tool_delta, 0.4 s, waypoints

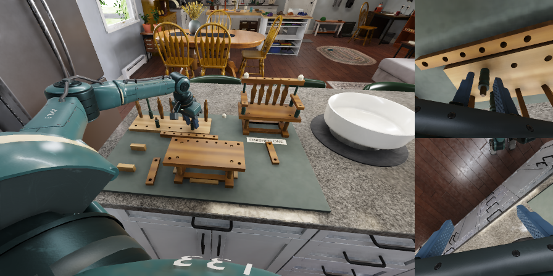R 450 98 -30, 0 100 0, -81 0 59, 110. L -64 449 612, 16 96 21, -81 0 59, 34. Base. Head 36 41. Camera 505, 0 65 76, 100 0 0

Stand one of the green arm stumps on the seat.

R500500500 L500500500500500499466 B500500500
